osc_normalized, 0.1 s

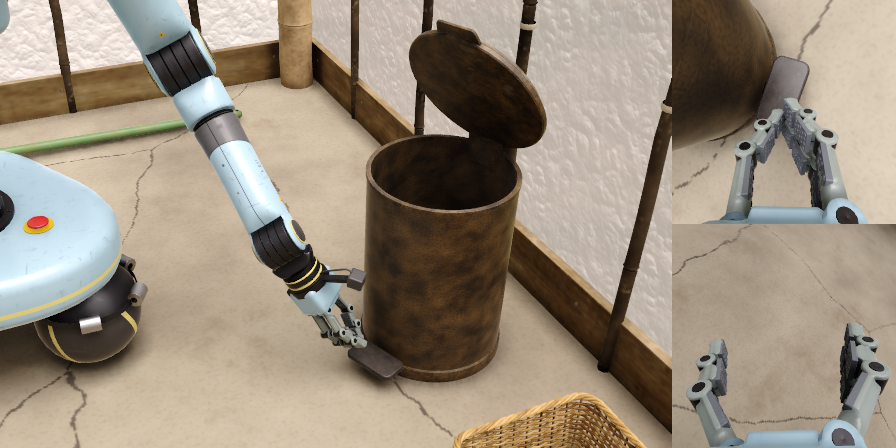R 539 -288 303, 73 37 -57, 62 -70 35, 104. L 345 570 81, 24 47 -85, 64 -74 -23, 0. Camera 1281 121 1009, -76 33 -56, 40 92 0

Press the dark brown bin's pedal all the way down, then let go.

[0.000, 0.001, 0.000, 0.000, 0.000, 0.000, -1.00, 0.001, -0.066, 0.087, 0.037, -0.013, 0.001, 0.23]
